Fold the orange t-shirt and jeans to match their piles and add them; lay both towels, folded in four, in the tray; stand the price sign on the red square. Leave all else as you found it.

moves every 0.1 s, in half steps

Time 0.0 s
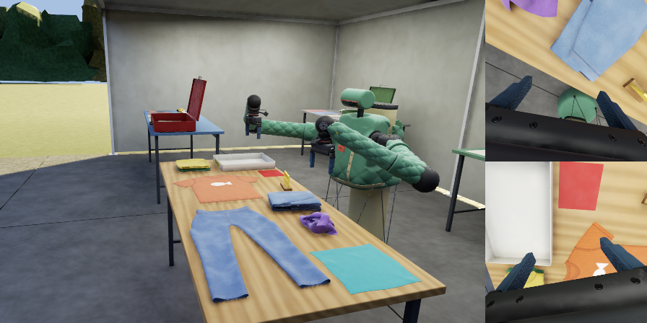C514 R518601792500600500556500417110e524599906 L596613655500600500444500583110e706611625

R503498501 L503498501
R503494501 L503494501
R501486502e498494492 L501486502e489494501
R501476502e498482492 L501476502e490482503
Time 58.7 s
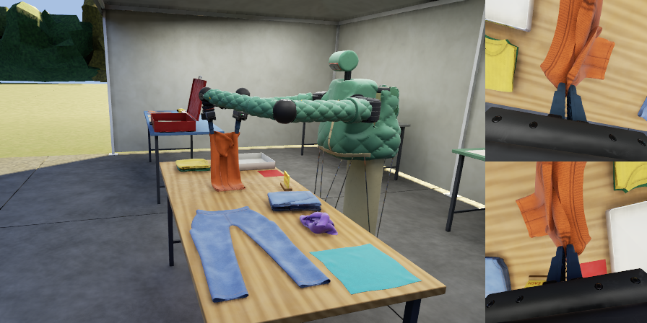C514 R492587754487599496470500595004e505559879 L458587744513599504530500405005e554543668

R498434497500496500500e494456490 L500434488500498500500
R496438498500492500500e496470489 L500436488499494498500
R496430500500490500500e498444497 L500430488500488500500e488490520
R495426503500486500500e501432497 L499426487500486500500e496474514
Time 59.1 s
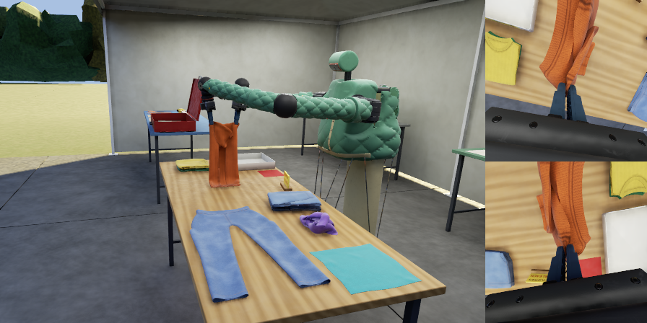C514 R491573754487599495465500594004e505547879 L457573742513599505535500406005e554537668

R494426506500484500500e502452499 L501430486500484500500e498466513
R492432507500484500500 L501430486500484500500e497466515
R492444509500484500500 L503446489500484500500
R491456508500484500500 L501456490500482500500
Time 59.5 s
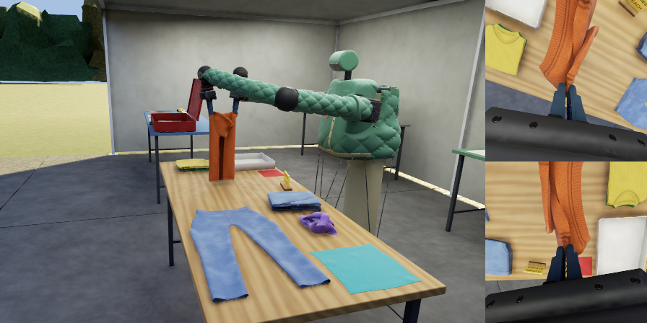C514 R489559755488599493454500589004e506537880 L457559739513599506546500411005e555528668

R489470509500480500500 L501470490500480500500
R490478510500476500500 L506478490500478500500
R491480512500476500500 L508480491500476500500
R491480512501476502500 L511480491500474500500
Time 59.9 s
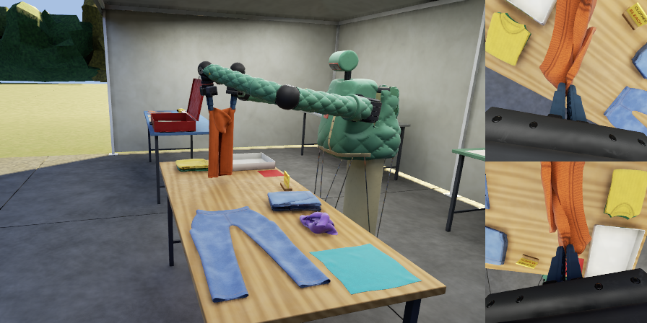C514 R485554758489599491439500580004e506536882 L457554737512599508560500420005e556526666

R489482513501474502500 L511482491500474500500
R489486513500476500500 L511484491500478500500
R493490508500486500500 L506490494500486500500e496498509
L503494498
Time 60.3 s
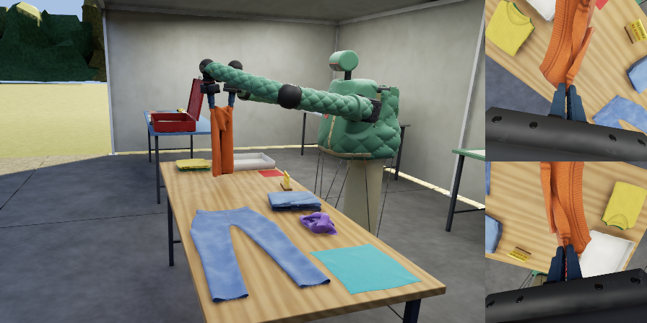C514 R483552761490599490428500569004e507536885 L458552736510599510572499431005e558525664

hold
hold
hold
hold
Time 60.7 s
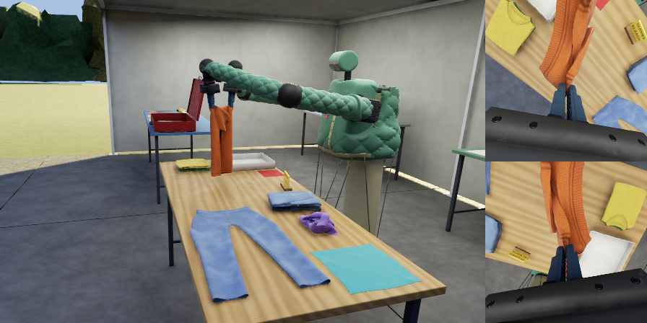C514 R483552761490599490428500569004e507536884 L458551736510599510572499431005e558525664

L504498500
hold
hold
L503498498
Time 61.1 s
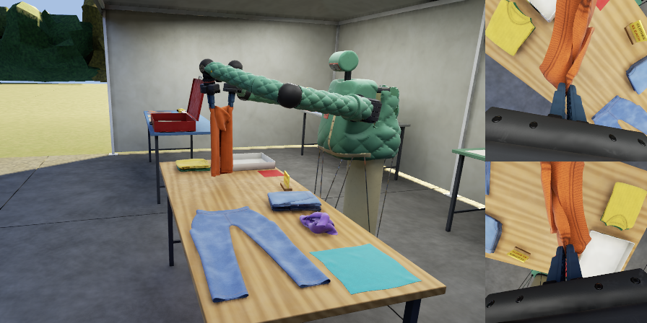C514 R483552761490599490428500569004e507536884 L458552736510599510572499431005e558525664

hold
hold
R497492506500488500500 L507492496501490502500
R490488515500478500500 L510488494501478502500
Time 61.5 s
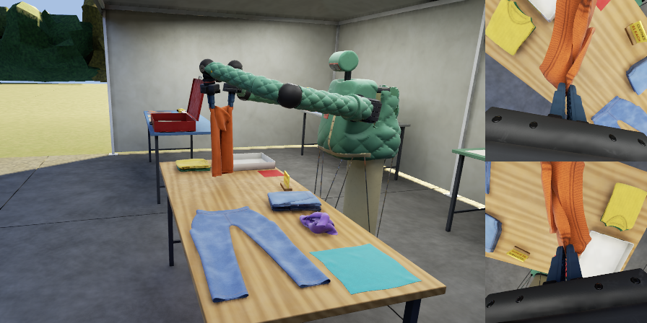C514 R483551761490599490427500568004e507536885 L458552736510599510573499432005e558525663

R488488519500474500500 L514486492500474500500
R487488517500474500500 L513488495500474500500
R486490515500474500500 L511490496500474500500
R486492515500474500500 L511492496500476500500
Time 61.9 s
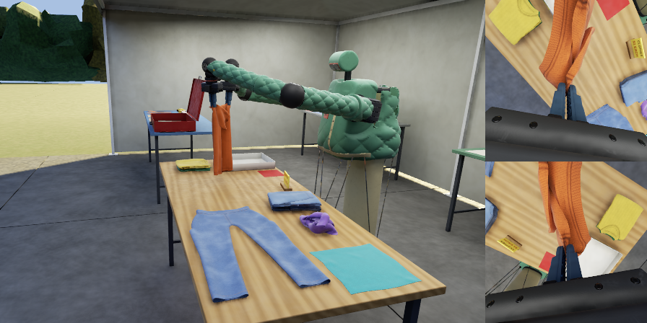C514 R478549766493599488414500551004e508537888 L461550735507599512586500449005e560524660

R486494512500474500500 L511494499500476500500
R486496512500476500500 L512496500500474500500e500504500
R485496511501476502500 L512496500500474500500e500502500
R485496511501474502500 L512496500500476500500e498502504
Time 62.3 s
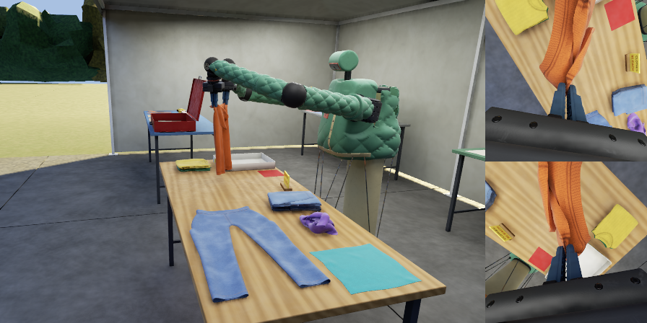C514 R474549769495599487406500534004e509538890 L462549735505599513594500467005e562524658

R485496511500474500500 L513496502500476500500
R484496509500474500500 L513496502500476500500
R484496509500474500500 L511496503500476500500
R486496508500476500500 L514498504500474500500
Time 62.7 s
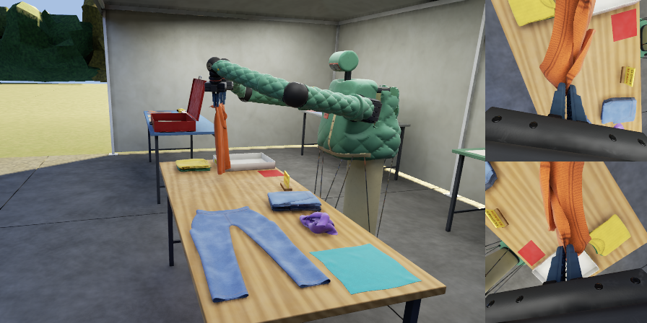C514 R470549771498599486401500514004e509539891 L464549736503599513599500485005e563523656

R485496506501476502500e496500489 L514496504500474500500
R483496507501474502500e499486494 L515496506501474502500
R483496507500474500500e501478497 L516496507501476502500
R482496508500476500500e499490494 L516496507502476499500
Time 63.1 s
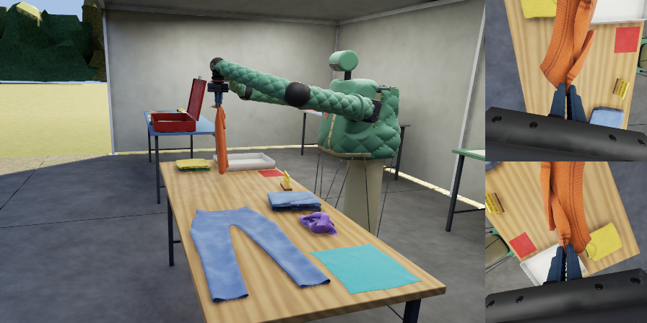C514 R466549773501599486400500495004e509536892 L467549737499599514600500504005e565523653

R481496506500476500500e496502489 L515496510502476499500
R482498505500476500500 L514498508500476500500
R482496505500476500500 L514496508500478500500
R486496503500480500500 L514496508500480500500
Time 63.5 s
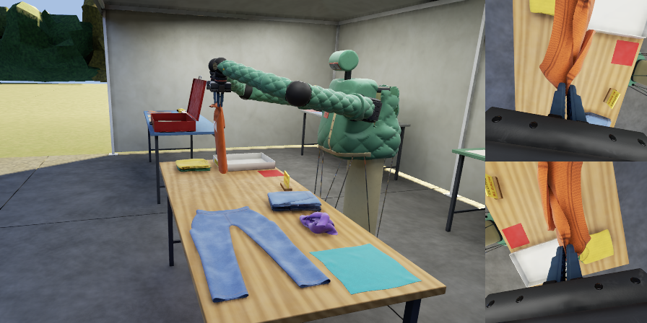C514 R461549775503599486403500477004e509535891 L469549740497599514598500522005e566522652

R492496502501486502500 L510496506500484500500
R496496500501490502500 L508496502500490500500
R499496498500494500500
R503496498 L504496500
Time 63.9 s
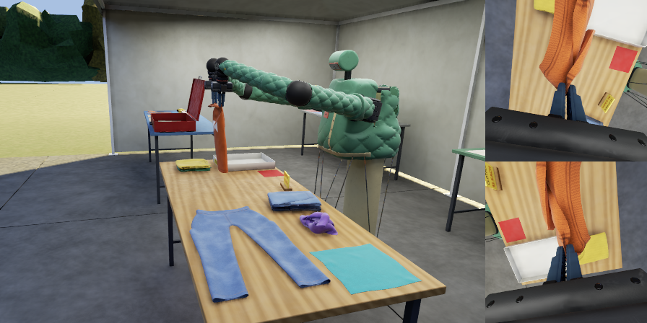C514 R459549775504599487405500470004e509535890 L470549741496599513595500530005e566521652

hold
hold
hold
hold
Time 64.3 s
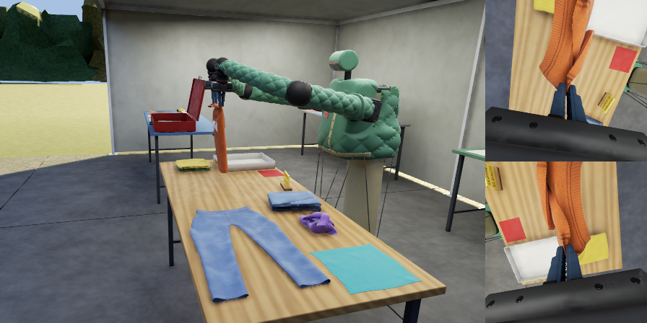C514 R459549775504599487405500470004e509535890 L470549741496599513595500530005e566521652

hold
hold
hold
hold
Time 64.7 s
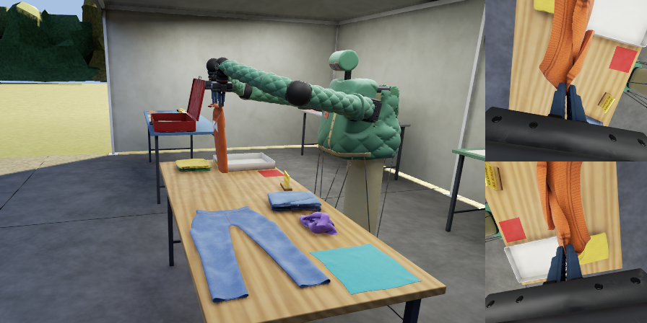C514 R459549775504599487405500470004e509535890 L470549741496599513595500530005e566521652

hold
hold
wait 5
B501495500
B501487500
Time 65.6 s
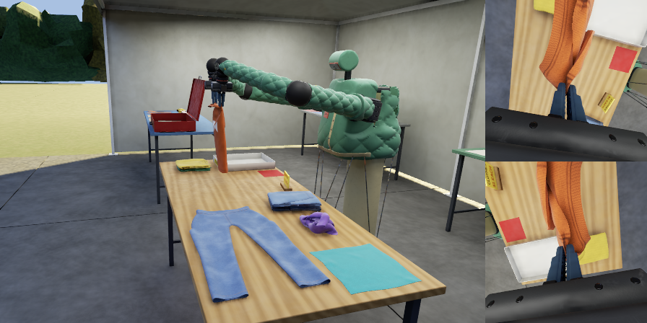C514 R459549775504599487405500470004e508535891 L470549741496599514595500530005e566521653

B501478501
B502470501
B503463500
B503456500
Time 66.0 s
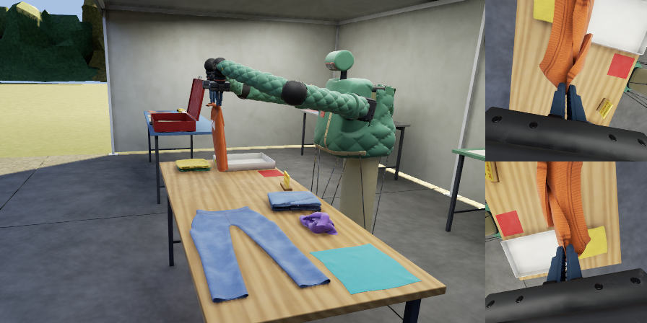C514 R455549787504599487405500470004e504535903 L466549753496599513595500530005e561521665

B503450501
B503448501
B503446500
B503447500
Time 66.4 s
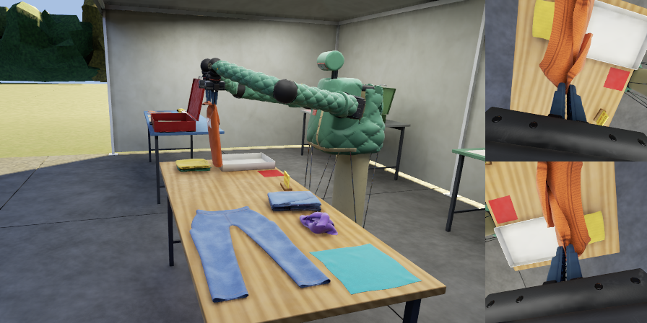C514 R446549808505599487405500469004e496535923 L458549774496599513595500530005e554521685

B504449500
B503454500
B503458500
B503464501
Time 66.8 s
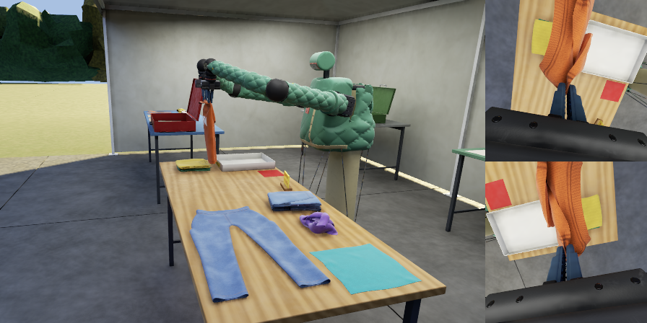C514 R439549827505599487405500469004e487535942 L450549793496599513595500530005e546521704

B502473500
B501481500
B500490500
hold
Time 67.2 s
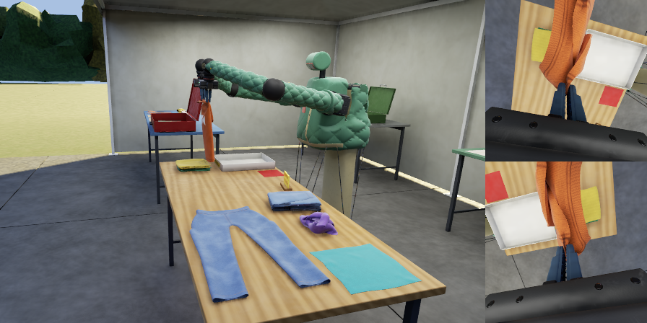C514 R435549835505599487405500469004e484535950 L447549801496599513595500530005e544521712

hold
hold
hold
hold
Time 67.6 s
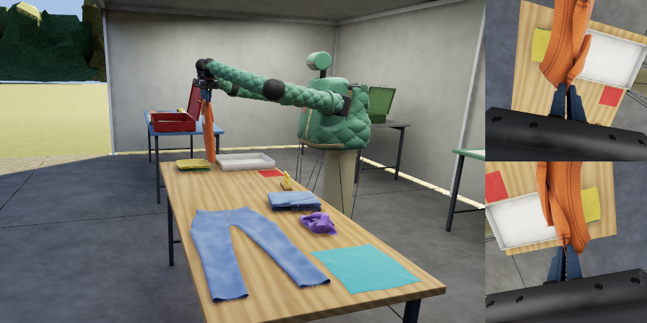C514 R436549835504599487405500469004e484535951 L447549801496599513595500530005e543521713

hold
hold
hold
hold
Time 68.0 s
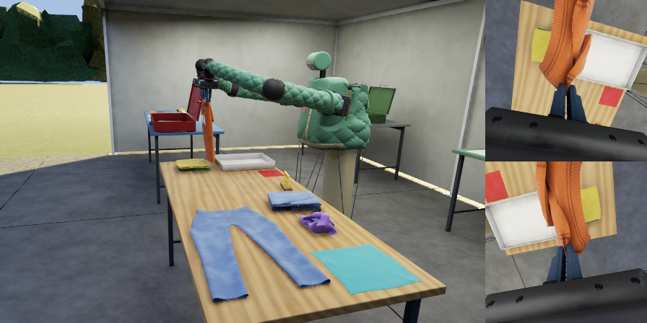C514 R436549835505599487405500469004e484535951 L447549801496599513595500530005e543521713

hold
hold
hold
hold
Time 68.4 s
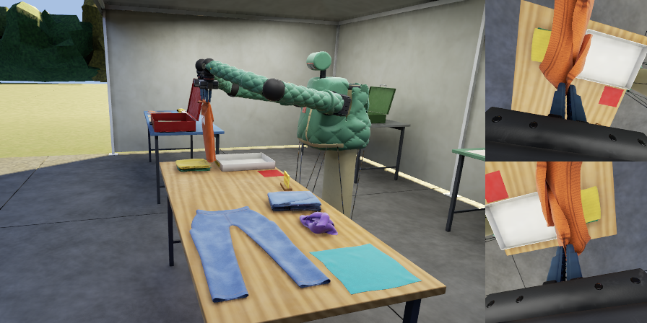C514 R436549835505599487405500469004e484535951 L447549801496599513595500530005e543521713

hold
hold
hold
hold
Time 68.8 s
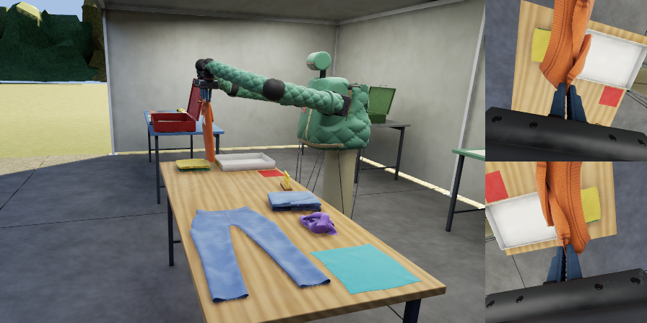C514 R436549835505599487405500469004e484535951 L447549801496599513595500530005e543521713

hold
hold
hold
hold
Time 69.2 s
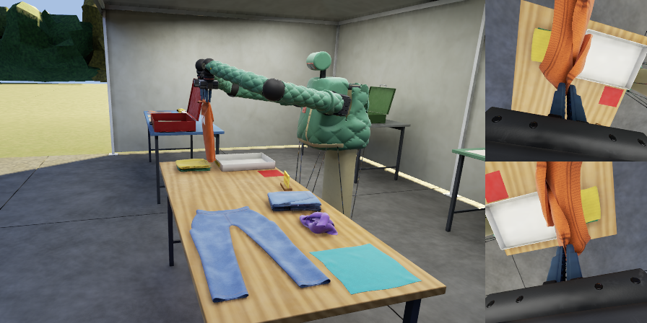C514 R436549835505599487405500469004e484535951 L447549801496599513595500530005e543521713

hold
hold
hold
hold
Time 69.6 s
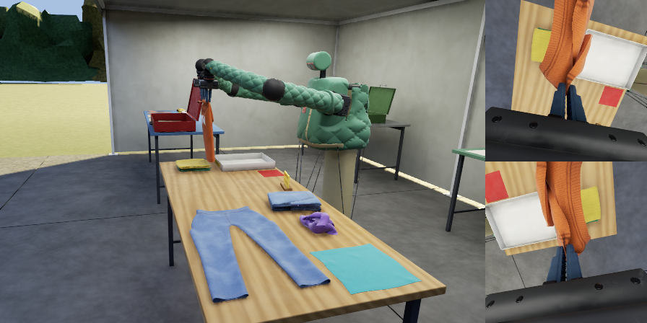C514 R436549835505599487405500469004e484535951 L447549801496599513595500530005e543521713

hold
hold
hold
R498500501 L497500499
R490504503 L489504501
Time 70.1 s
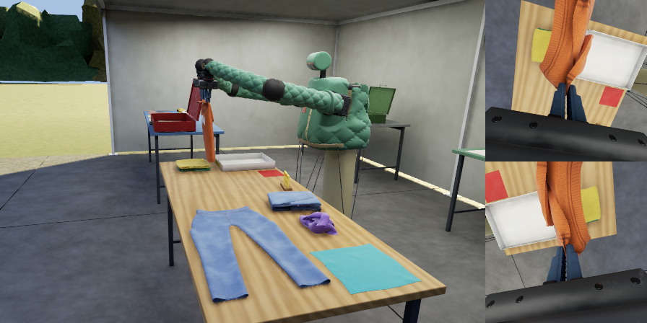C514 R435550835505599487405500469004e484535951 L446550801496599513595500530005e543521713

R484510504 L483510503
R481516504 L480516502
R486520499 L486520499
R491524496501500502500 L492524498
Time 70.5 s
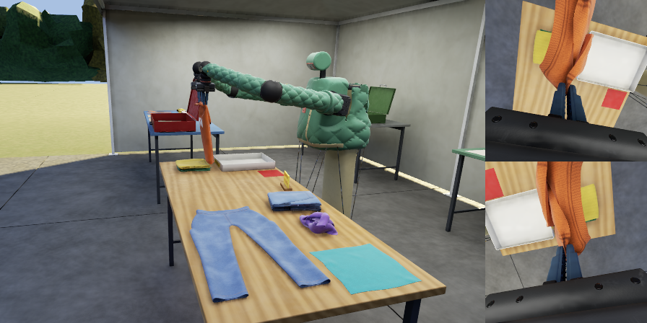C514 R431554836505599487405500469004e484537950 L442554801496599513595500530005e541524715

R494526494 L494526494
R494526494 L494528494
R490524494 L490526494
R488524495 L485524494
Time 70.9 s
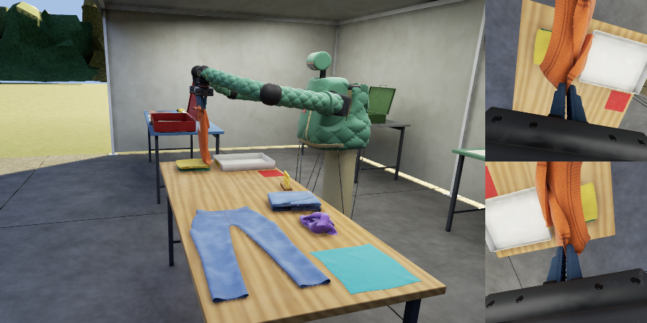C514 R428560835504599487405500469004e484540950 L439561800496599513595500530005e540527715

R485524494 L484524493e487516517
R484524493500500500500 L484524493
R484522493 L484520493
R484520493 L484522493
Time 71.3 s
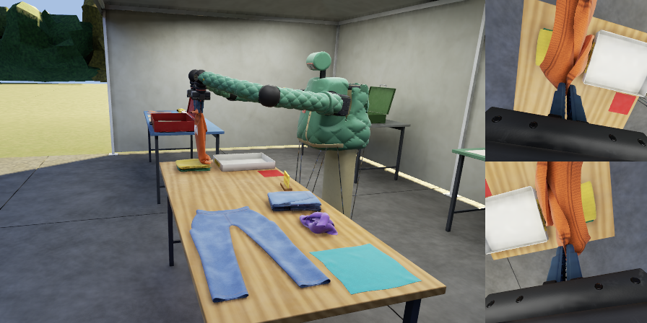C514 R424566834505599487405500470004e483543948 L435566799496599513595499530005e539530717

R484520493 L484520493
R483520491500500500500 L484520493
R483520491 L483520491500500500500
R483520491 L483520491
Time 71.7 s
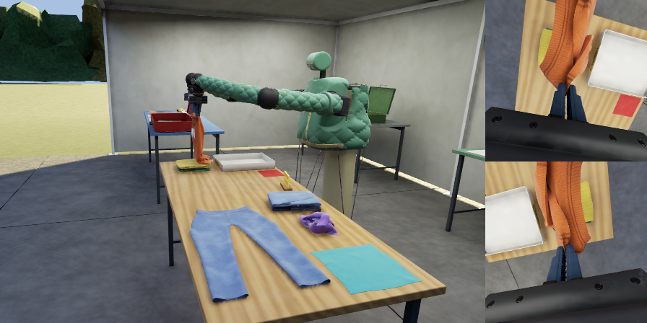C514 R420572832505599487405501470004e482545945 L430572798497599513595499530005e537533719

R483520491502500499500 L483520491
R483520491 L483522491502500499500
R483518491 L482520489
R481518490500500500500 L482518489
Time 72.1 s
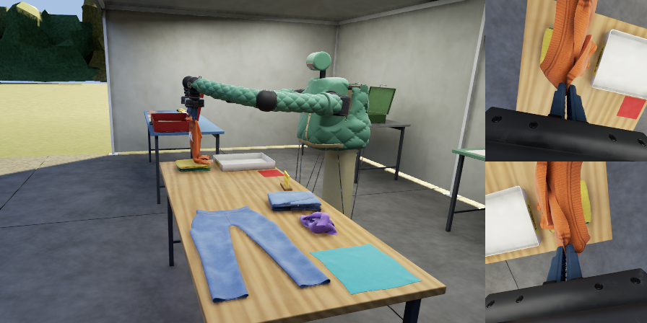C514 R415577830506599488405502470004e481547941 L426577796497599514595498530005e535536721

R482518489 L483518491499500498500e479512532
R483520491499498498500 L483520491
R482520492 L482518492
R482520492502500499500 L483520491
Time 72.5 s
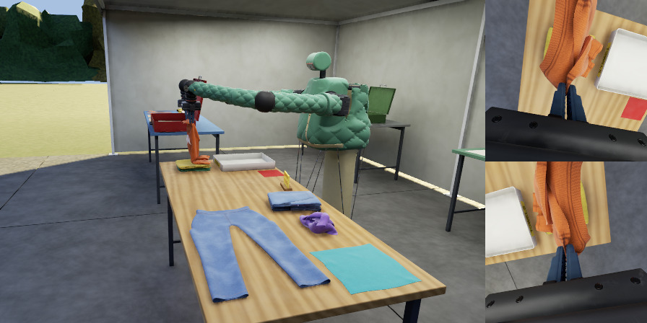C514 R410582828507599487405503469004e480549938 L421582794498599514595497530005e533537724

R482520489 L483520491
R484520488 L483520491
R483518491 L481520490
R482518492499500503500 L482520492
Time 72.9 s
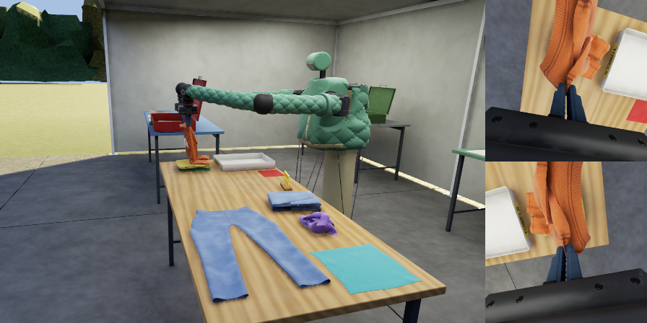C514 R406587826507599488405503470004e479551933 L416588792498599514595497530005e532540726

R482518492 L483518491
R483520491 L483520491
R483520491 L483520491499500503500
R483520491499500503500 L483520491
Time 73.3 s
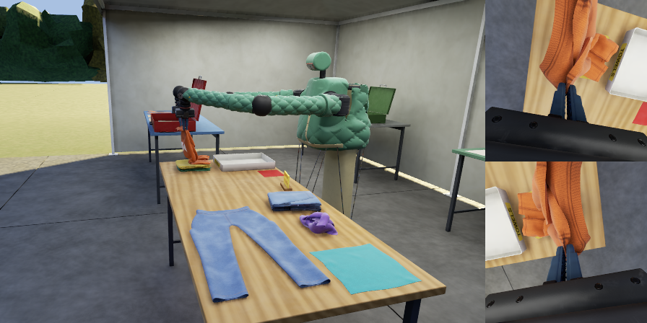C514 R401593825506599488405502470004e479552930 L412593790498599514595498530005e530543729

R483520491 L482520489e480518539
R483520491 L483520491e478514542
R483518491 L483518491499500503500
R482520492499498503500 L482518492
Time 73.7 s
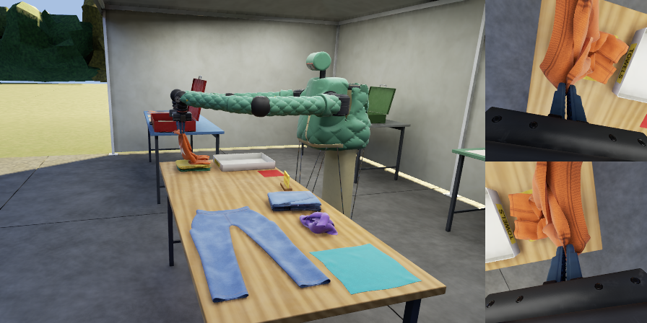C514 R396598823506599487405502470004e478554926 L407598788497599513595499530005e528545732

R482518492 L482518492
R483518491 L483520491
R486516492 L486518492499500503500
R487514493501500502500 L489514493
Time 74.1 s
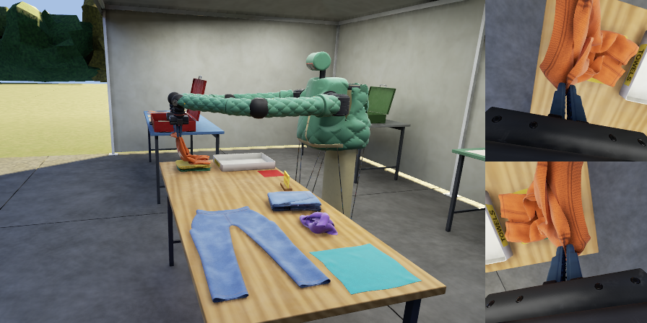C514 R392603821505599487405501469004e478556921 L403603787496599513595500530005e526547736

R490510494 L493508495
R495506496 L495506496
R501500497
hold
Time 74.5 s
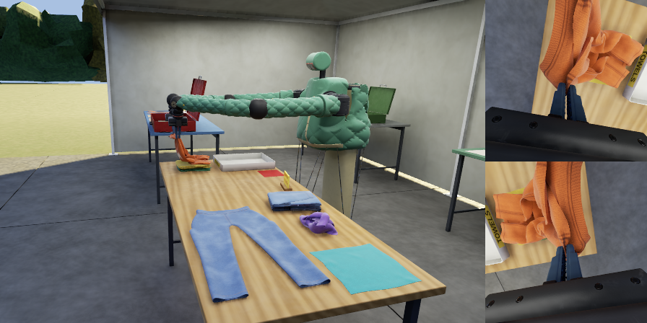C514 R391604821504599487405500469004e478557919 L402604786496599513595500530005e526549738

hold
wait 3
R503496501
hold
hold
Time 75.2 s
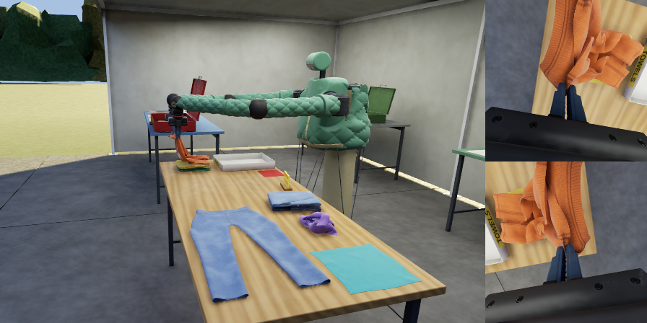C514 R391604821504599487405500469004e478557920 L402604786496599513595500530005e526548738

hold
R498496497499500503500 L498496497499500503500
R492498493497500506500 L490496494498500505500
R483498491496500509500 L483498491498498508500
R478500489497500511500 L480500488497500511500
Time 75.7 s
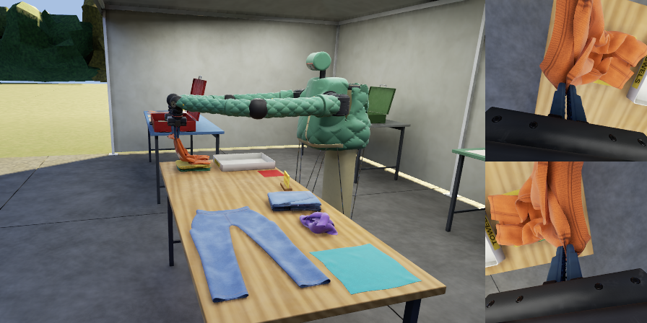C514 R389605820502599486405497470004e478557919 L400604786493599512595503530005e525549738

R477500488496500514500 L477502488496500514500
R478502489496500514500 L478502489496500514500
R478502489496500514500 L478504489496500514500
R478504489496498514500 L479504491496500514500e482510538
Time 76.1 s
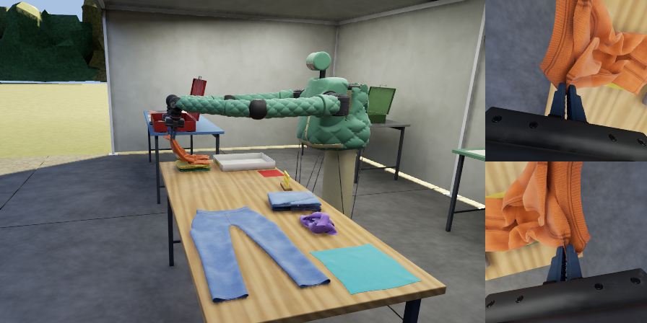C514 R382606818492598483405487470004e478557918 L393606783483598509594514530005e525549739

R477506492496498514500 L479506491496500514500
R479506491496500514500 L479504491496500514500
R479508491496500514500 L479510491496500514500
R479508491496500514500 L479508491496500514500
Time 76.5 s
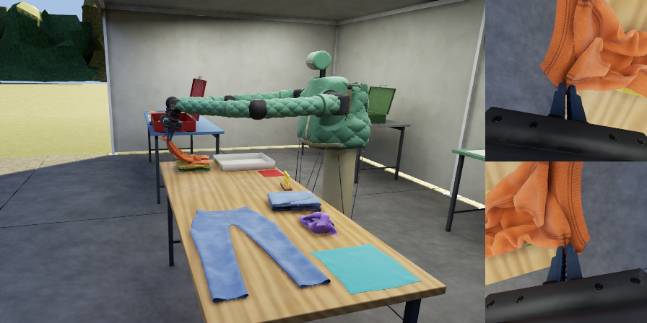C514 R377608816482596480407477470004e478558917 L388608781473596506593524529005e525550740

R479510491496500514500 L482510492496500514500
R482512492496500514500 L483510494496500514500
R484510493496500514500 L484510493495500512500
R487510493497500511500 L487510493497500511500
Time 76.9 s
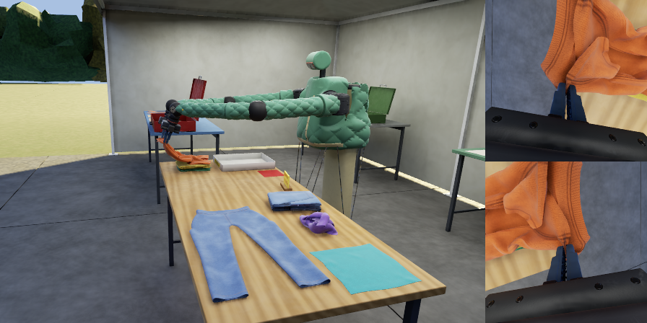C514 R372611814473593477410467471004e478560917 L383611780465594503590533528005e525552740

R491508496498500508500 L491508496498500508500
R495504496497500506500 L495504496498500505500
hold
L503496498499500503500
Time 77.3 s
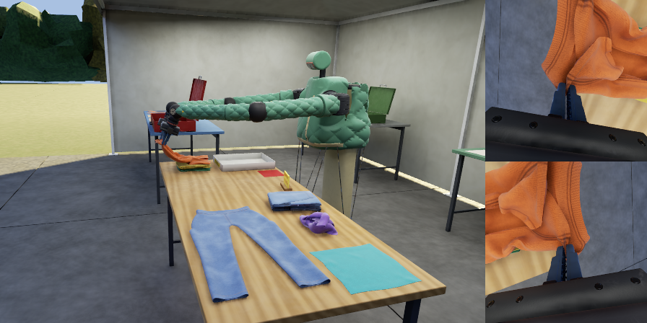C514 R370614814469592475412463472004e478562918 L381613779461592502589537528005e525553740

R503494498501500502500
hold
hold
hold
hold
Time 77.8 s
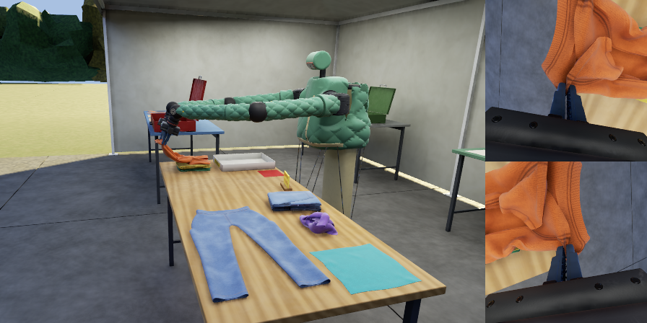C514 R370613814469592475412462472004e478562917 L381613779460592502588538528005e525553740

L503496501
hold
hold
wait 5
R499498498 L501496497
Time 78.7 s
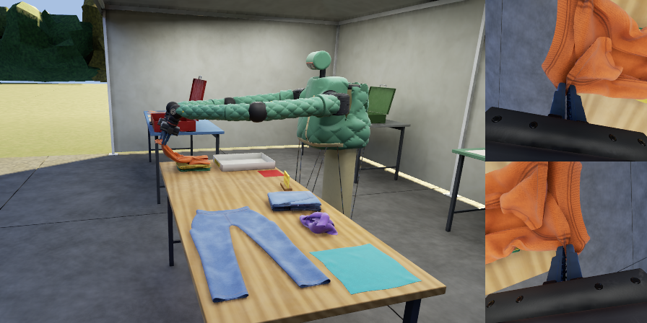C514 R370613814469592476412462472004e478562917 L381613779460592502588538528005e525553740

R495500496499500503500 L497500495499500503500
R492504493498500505500 L493504495
R489506493498500505500 L489506493498500505500
R486506492498500505500 L488506491498498505500
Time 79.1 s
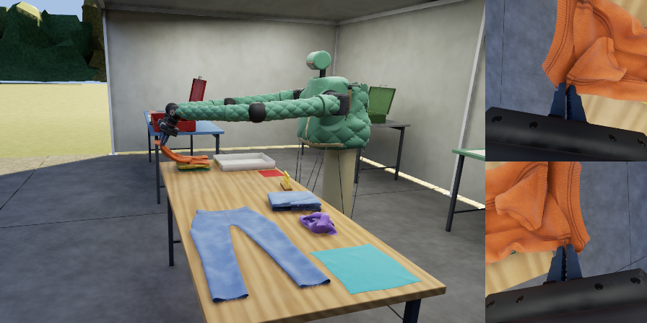C514 R367615813467591475413460472004e478562916 L378615778458591502588540527005e524554742

R489506493498500505500 L490506490498498505500
R492504493498500505500 L491502492498500505500
R492504493498500505500 L492502493498500505500
R493502495 L494500497
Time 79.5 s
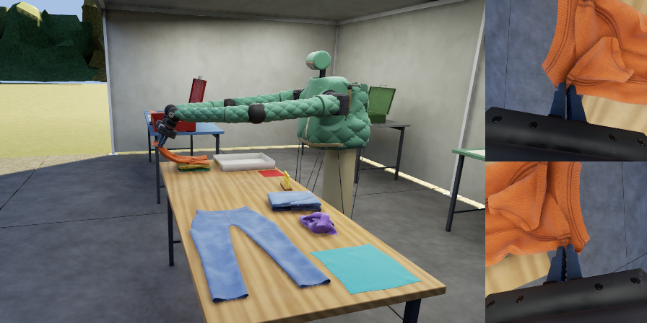C514 R364617811464589474414457473004e478564913 L375617777455589500586543528005e524556743

R496500498499500503500 L499500498499500503500
hold
R503496498
L503494498
